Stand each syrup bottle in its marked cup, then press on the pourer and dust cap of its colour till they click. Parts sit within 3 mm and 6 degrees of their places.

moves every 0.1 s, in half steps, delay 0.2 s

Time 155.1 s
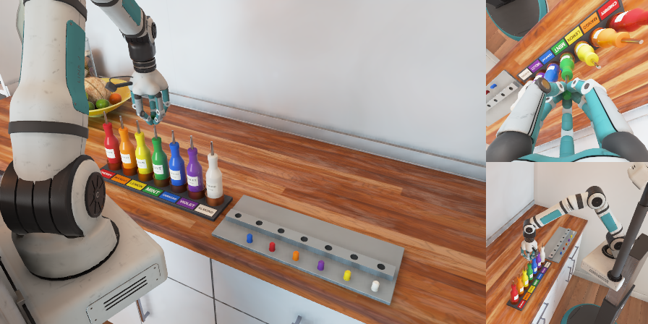C534 R435633499500600500546500589009t500487646i512496646m507510646r494510646l489496646e433518411

R501526496
R499530496
R499530496
R499528496
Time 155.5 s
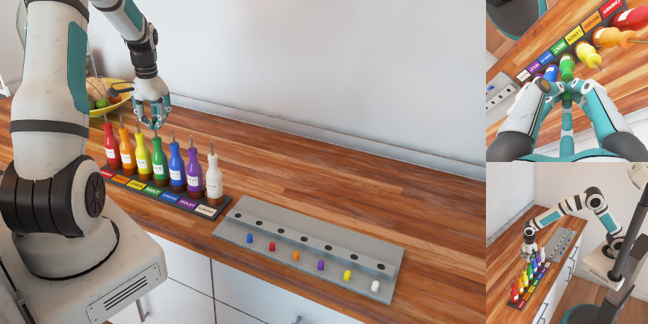C534 R435638499500600500546500589009t500487646i512496646m507510646r493510646l489496646e433519413

R501534496
R501534496i477508484m486481484r514481484l523508484
R501530496
R501518496
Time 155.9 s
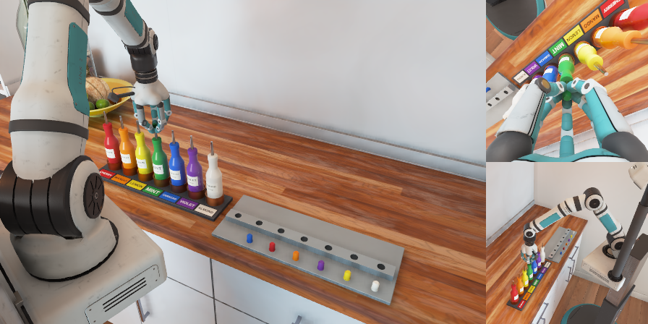C534 R435640499500600501546499589008t500487646i512496646m507510645r494509645l489496645e433521415

R503504493
R503490495
R501478496
R501476496
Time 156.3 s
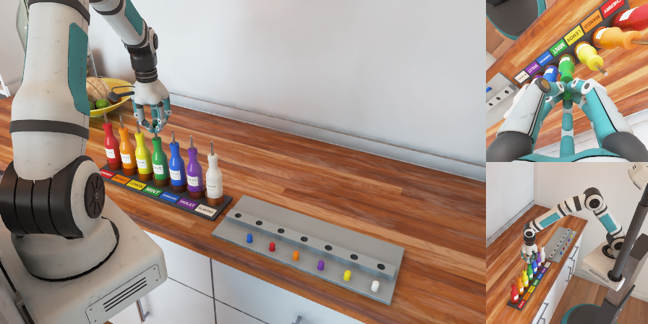C534 R435640499500600500546500589008t500487646i512496646m506510646r494510646l489496646e433521414

R501482494
hold
hold
hold
